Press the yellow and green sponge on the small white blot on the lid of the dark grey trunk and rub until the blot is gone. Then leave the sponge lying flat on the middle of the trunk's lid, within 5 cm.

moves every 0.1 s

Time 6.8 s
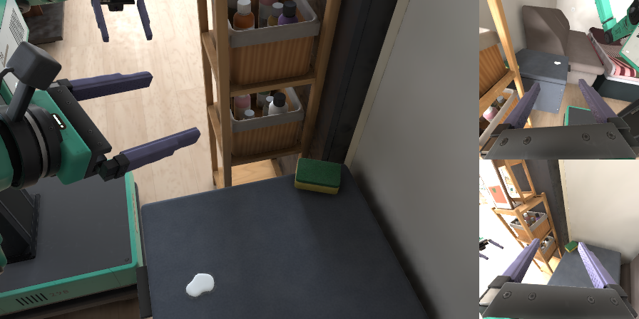C552 R477582332563538568563527427080e399618297 L438627433530534411410479461080e352631488

R499499500 L499499500
hold
Re493496497
Re489493495
R501500502500499500500
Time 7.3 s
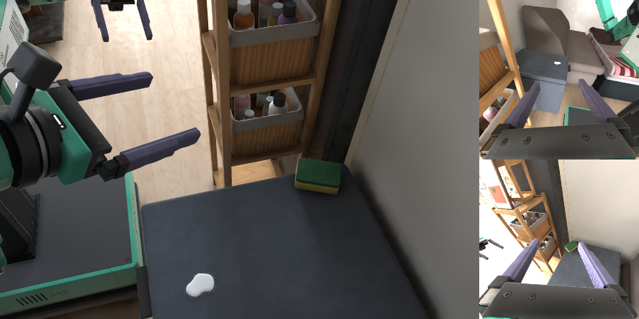C552 R477582332563538568563527427080e396616296 L438627433530534411410479461080e352631488

R509506509499497501500
R519512516498494501500
R528518523496493501500 L500500501
R533522526496492501500
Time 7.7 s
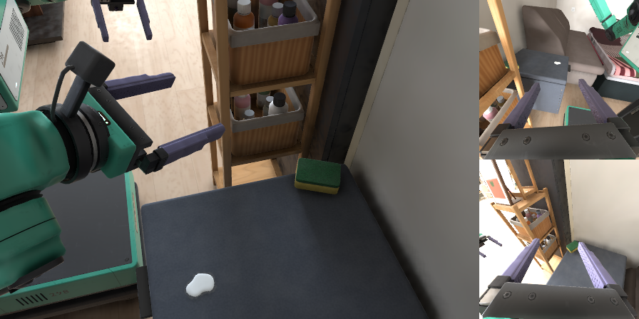C552 R485587338557541571568526431080e400612294 L438627433530534411410479461080e352631488

R535525527495493500500
R535526527495495499500
R534528527494496498500
R532530525494498497500
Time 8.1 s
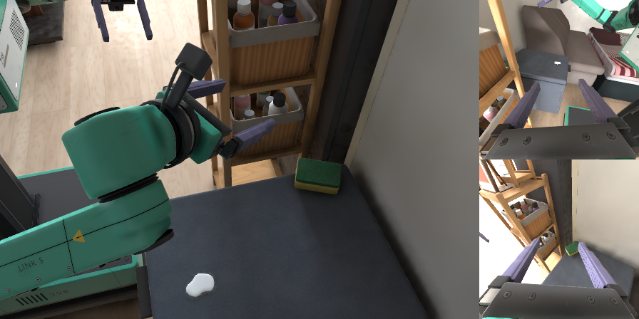C552 R499597349550546573574521436080e408602292 L438627433530534411410479461080e352631488

R531533523494500496500
R528536520494502495500
R524537515495504494500
R518537512495506493500
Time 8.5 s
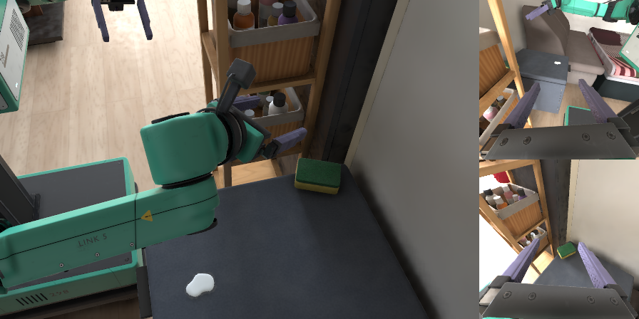C552 R513614359554550568574510434080e414591292 L438627433530534411410479461080e352631488

R513537507496509493500
R508534503498511492500
R505530501501513493500
R503525502503513493500
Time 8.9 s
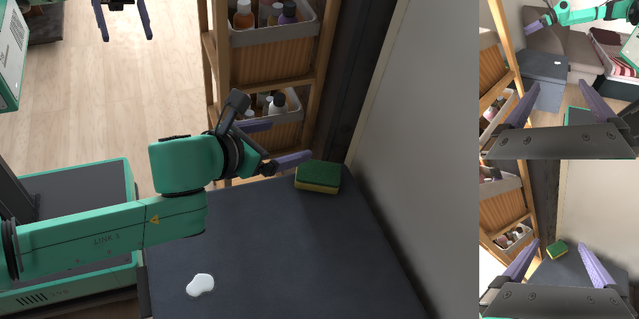C552 R518629361568546557564501423080e414590292 L438627433530534411410479461080e352631488

R503516501504511494500
R502514500503509497500e498514501 Le500500500
R502514501502507500500e498519502
R501514503501507500500
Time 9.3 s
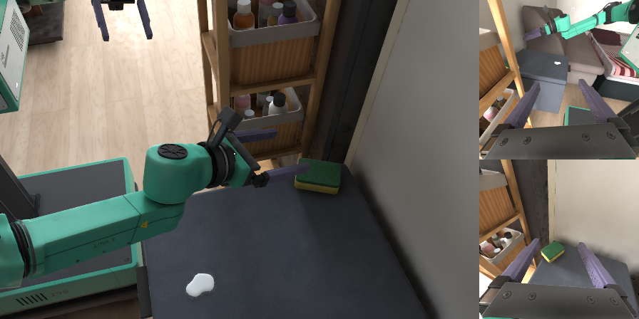C552 R519636361578539549552502415080e414595292 L438627433530534411410479461080e352631488

R500515504501507500500
R505514505502510499500
R510520509503514499500
R513524514503517500500
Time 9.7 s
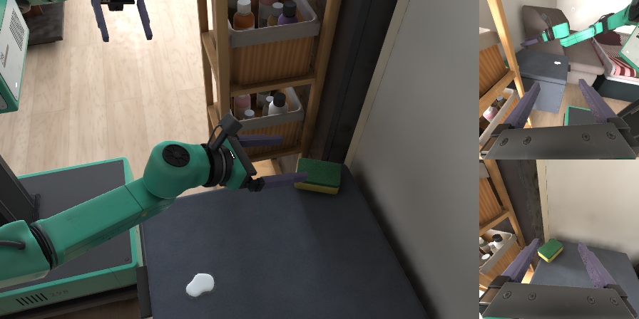C552 R522644364585538537539504408080e415610297 L438627433530534411410479461080e352631488

R514525518502518502500
R515524521500518504500
R515522522499517505500
R514519521498516507500
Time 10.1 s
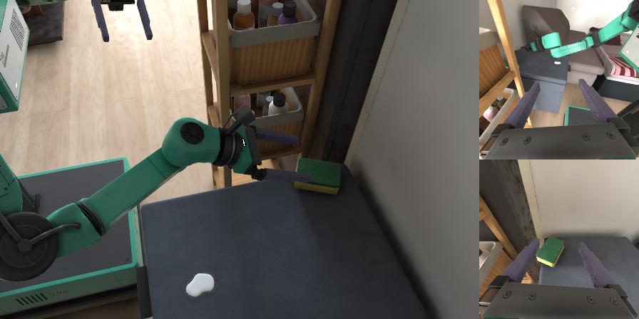C552 R529655372589542514513506401080e422628314 L438627433530534411410479461080e352631488

R512517521497516508500
R508514519496514508500
R505510514496510507500
R502506508497506505500
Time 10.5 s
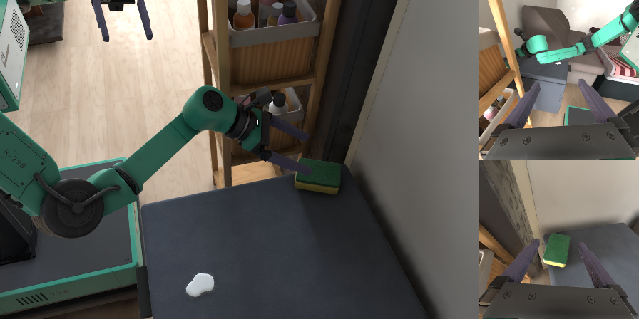C552 R533661380586552496494502400080e431634332 L438627433530534411410479461080e352631488

hold
hold
R500499499501500500500
hold
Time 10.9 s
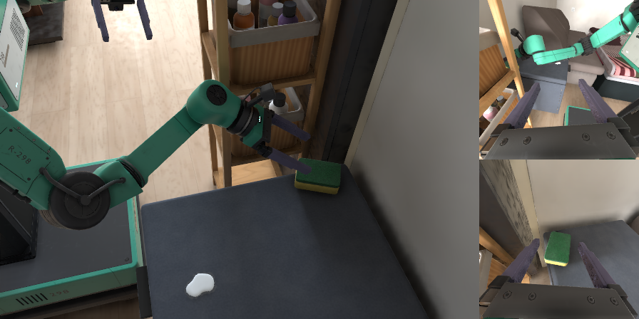C552 R533662381584554492490500400080e432634334 L438627433530534411410479461080e352631488

R501501500500501500500
R506509499500504500500
R512519497500506500500
R514525496500507500500
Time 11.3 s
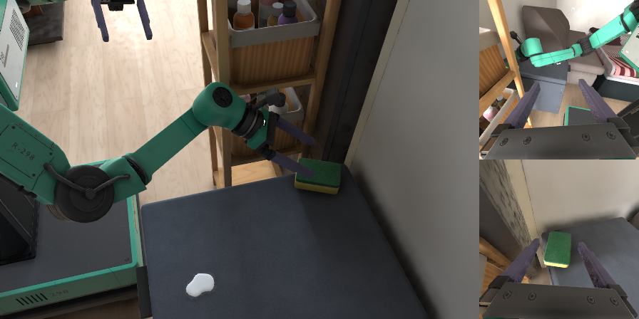C552 R536667381583555488485500401080e433634339 L438627433530534411410479461080e352631488

R514525497500506500500
R511522498
R507517498
R504511498
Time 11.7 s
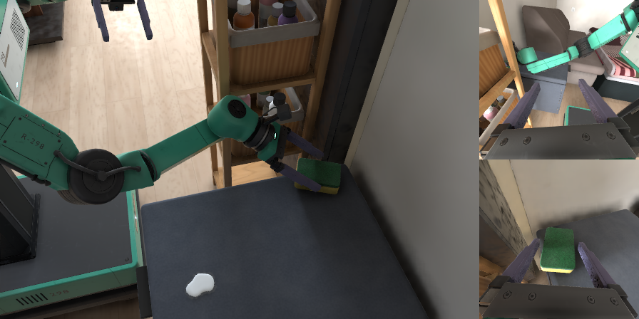C552 R541676380582555483480499402080e435634346 L438627433530534411410479461080e352631488

R502506499
hold
R500501499
R499500499500500500465
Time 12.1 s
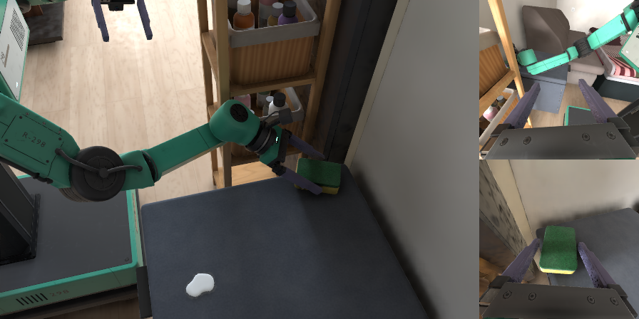C552 R542679380582555483480500402080e435634347 L438627433530534411410479461080e352631488

hold
hold
hold
R500500499500500500497
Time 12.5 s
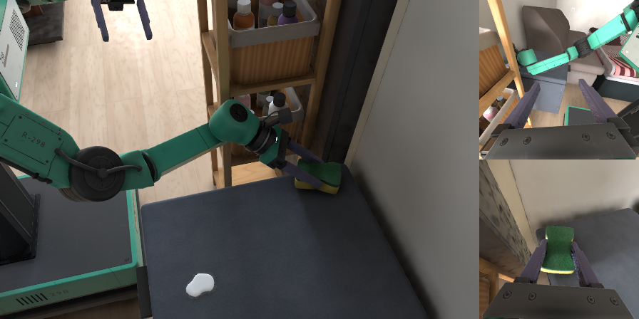C552 R542678380582554483480500402047e435634347 L438627433530534411410479461080e352631488

hold
hold
hold
R494493495
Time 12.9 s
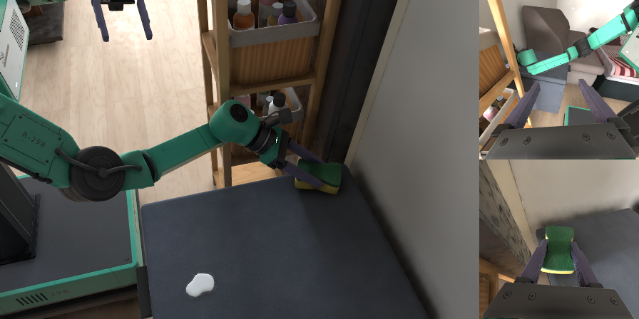C552 R542679380582554483480500402046e435634347 L438627433530534411410479461080e352631488

R487487488500501500500
R477484476500505500500
R467486466500509500500
R462489461500510499500
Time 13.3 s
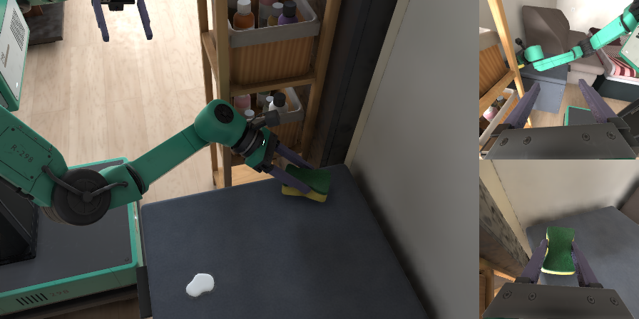C552 R535674372581555479476500403045e430636335 L438627433530534411410479461080e352631488

R461491459500511499500
R460494459500512500500
R460496459500512500500
R460497459499511500500
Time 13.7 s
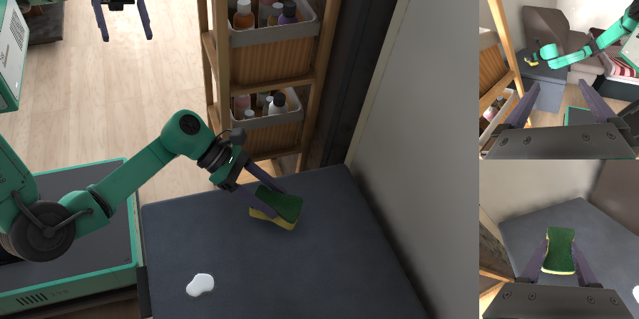C552 R515671353576555466459500409045e418636321 L438627433530534411410479461080e352631488

R460498459499511500500e473495476
R460500459500512500500
R459501459500512500500
R459502459499512500500
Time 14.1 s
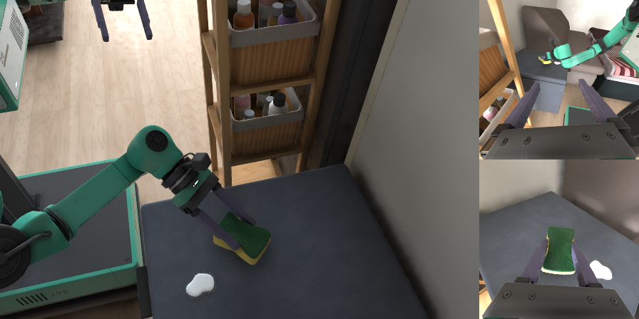C552 R497671336570555454445500416045e406632310 L438627433530534411410479461080e352631488

R461503461499511500500
R467504466499510500500
R473506473500507500500
R482507482500504500500
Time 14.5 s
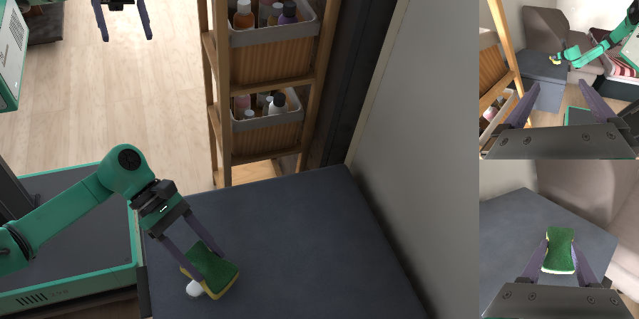C552 R483673322564555446435500424045e398624301 L438627433530534411410479461080e352631488

R489506490
R495504495
hold
hold
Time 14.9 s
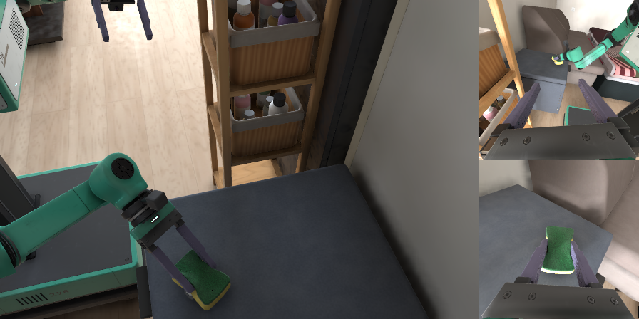C552 R480675319563555445434500425045e396622300 L438627433530534411410479461080e352631488

R499499500
R499500500
R499507500
R499513500
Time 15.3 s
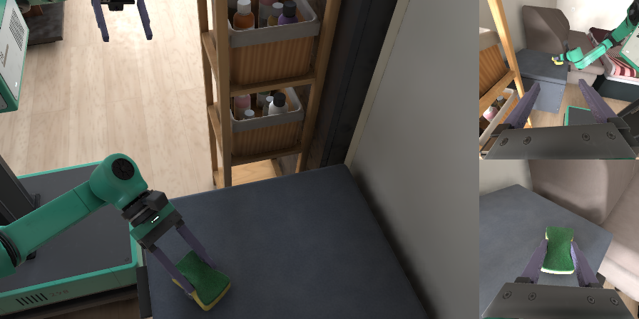C552 R480676319563555445434500425045e396623300 L438627433530534411410479461080e352631488

R500512500
R501507502
R508505514500500500500
R518504526
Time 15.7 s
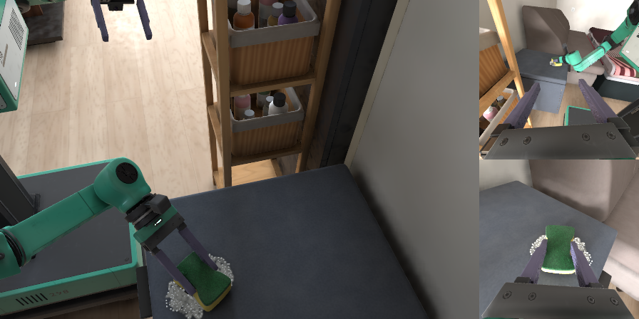C552 R482679321563554444433500425046e397627303 L438627433530534411410479461080e352631488

R525503529
R523502525
R504501514
R483501500
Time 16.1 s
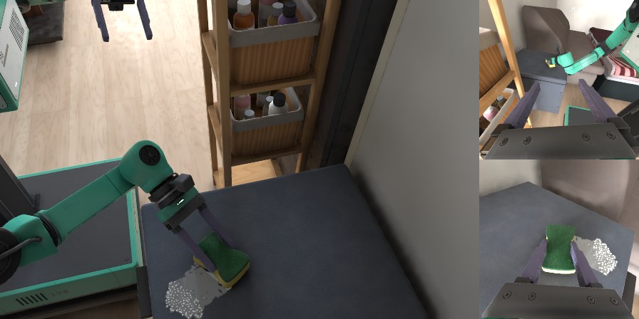C552 R489679330563554443433499426046e402635312 L438627433530534411410479461080e352631488

R467502483 L499499499
R460502469
R462502460
R468502456
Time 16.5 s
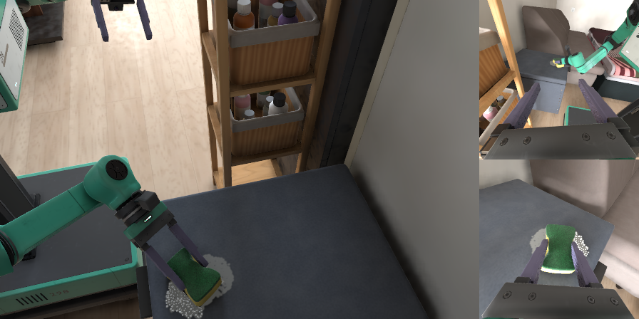C552 R474679320563554445434501425046e394622300 L438627433530534411410479461080e352631488

R480502461
R493502469
R509501483
R522501498
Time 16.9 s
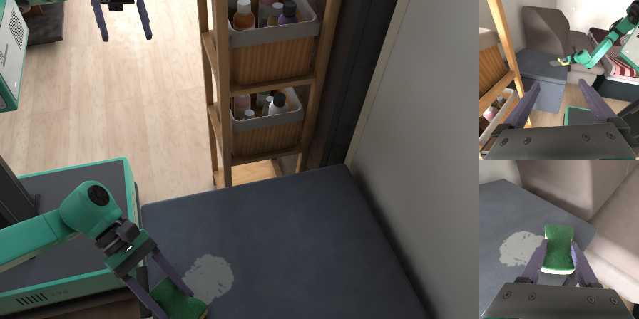C552 R470680308563554445434500425046e394609293 L438627433530534411410479461080e352631488

R533501514
R538502529
R537502540
R532501545
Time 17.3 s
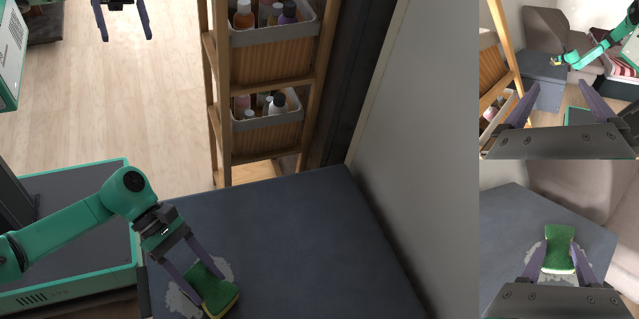C552 R486680317562554443433499426046e400626302 L438627433530534411410479461080e352631488

R519501541
R505501532
R486501513
R472501493
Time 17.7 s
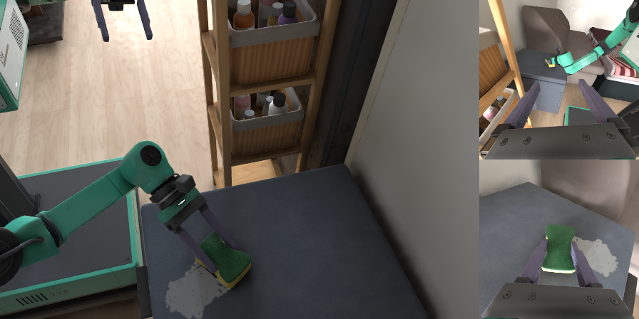C552 R490679330563554444433499425046e403634311 L438627433530534411410479461080e352631488

R472502474
R481502465
R490502475
hold
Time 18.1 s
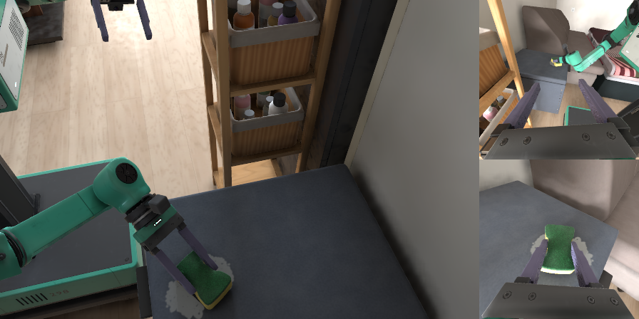C552 R481679320563554445434500425046e398624301 L438627433530534411410479461080e352631488

hold
hold
R502495499500499501500
R508487502500497501500
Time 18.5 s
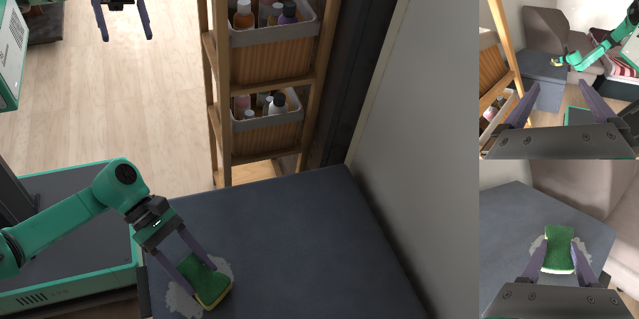C552 R481679319563554445434500425046e398623300 L438627433530534411410479461080e352631488

R521483507500492500500
R533483513500487500500
R540488515500486500500
R542494516500485500500
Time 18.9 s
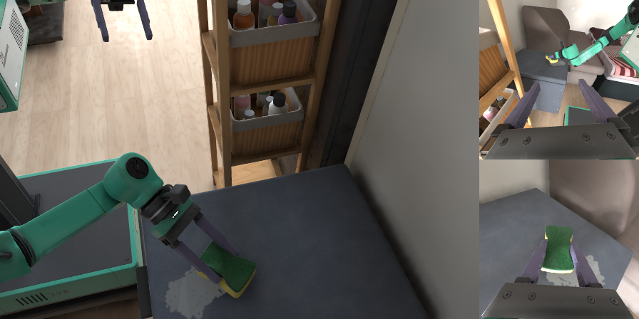C552 R494673324571555455447500415045e403621299 L438627433530534411410479461080e352631488

R541500517500484499500
R539505516500485499500
R532508514501487500500
R523511510501489500500
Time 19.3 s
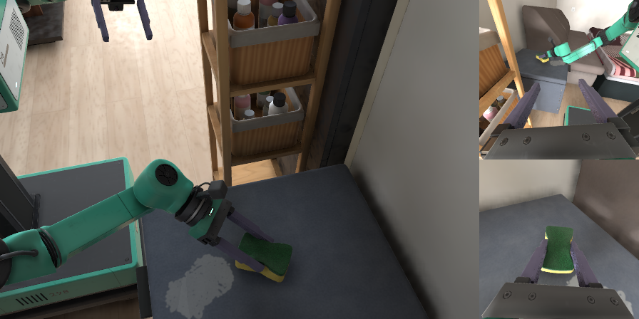C552 R511675330579555471466500406045e409623303 L438627433530534411410479461080e352631488

R513512506
R505510503500497500500
R501505502
hold
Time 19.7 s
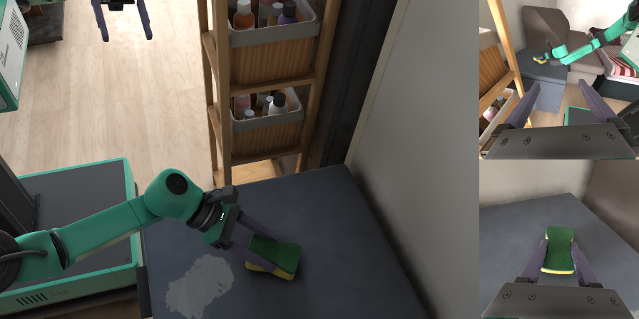C552 R514678332580554476472499404046e410625304 L438627433530534411410479461080e352631488

R499501500
hold
R500500500500500500534
hold
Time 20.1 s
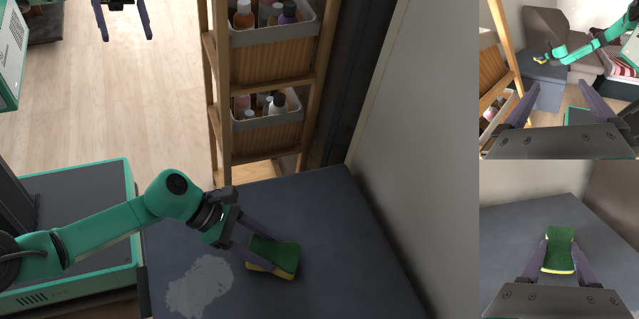C552 R514679332580554476472499404046e410625304 L438627433530534411410479461080e352631488

hold
hold
R498497500
R495490501
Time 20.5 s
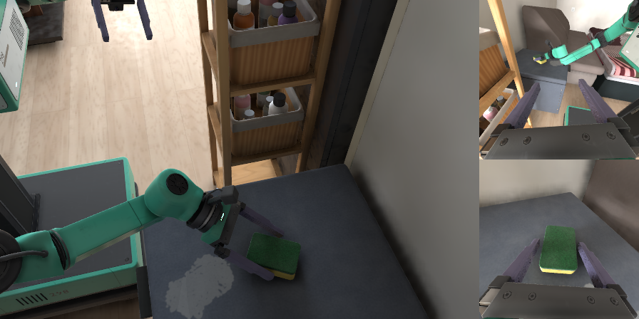C552 R514679332580555476472499404080e410625304 L438627433530534411410479461080e352631488

R491479502501500500500
R483466504501500501500
R476458506500500502500
R472457508500500502500
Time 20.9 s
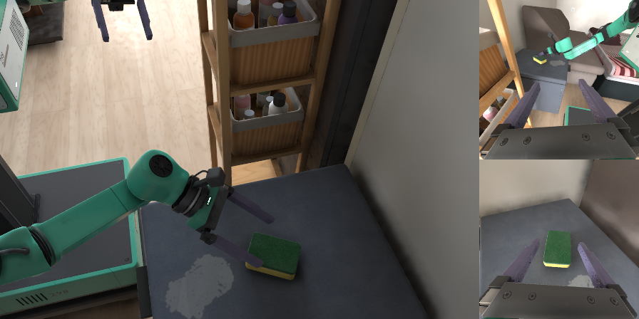C552 R508665334580556477472500404080e409616298 L438627433530534411410479461080e352631488

R472462508500501502500
R482478505500501501500
R493492501
hold
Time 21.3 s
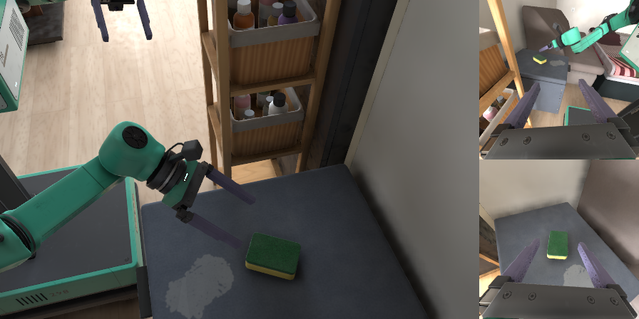C552 R500655336579557477472500404080e409606293 L438627433530534411410479461080e352631488

hold
hold
hold
hold
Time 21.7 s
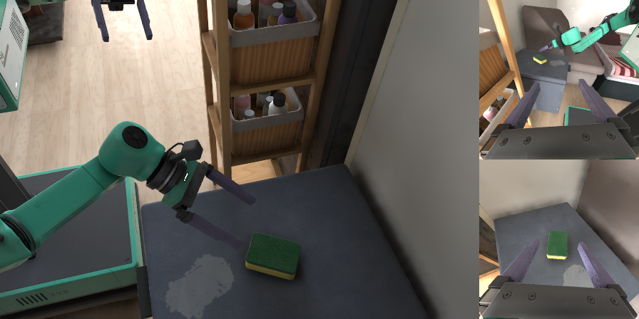C552 R500655336579557477471500404080e409606293 L438627433530534411410479461080e352631488

R499499500e498502500
Re499501500
hold
hold
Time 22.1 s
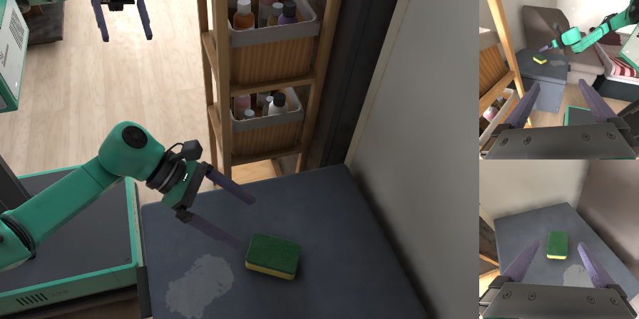C552 R500655336579557476471500404080e409606293 L438627433530534411410479461080e352631488

hold
hold
hold
R499499500
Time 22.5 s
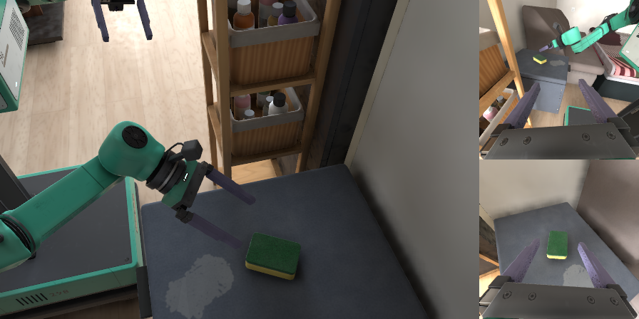C552 R500655336579557477471500404080e409606293 L438627433530534411410479461080e352631488

hold
hold
hold
hold
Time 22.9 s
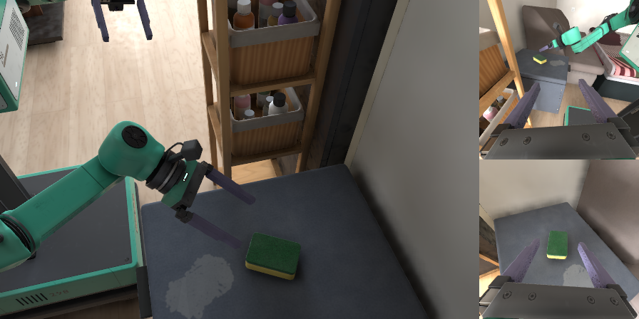C552 R500655336579557476471500404080e409606293 L438627433530534411410479461080e352631488

hold
hold
hold
hold
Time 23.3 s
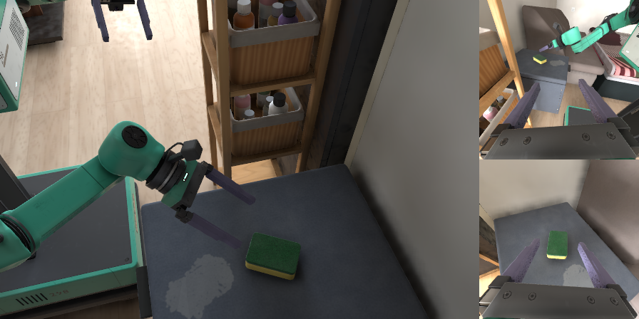C552 R500655336579557476471500404080e409606293 L438627433530534411410479461080e352631488

done
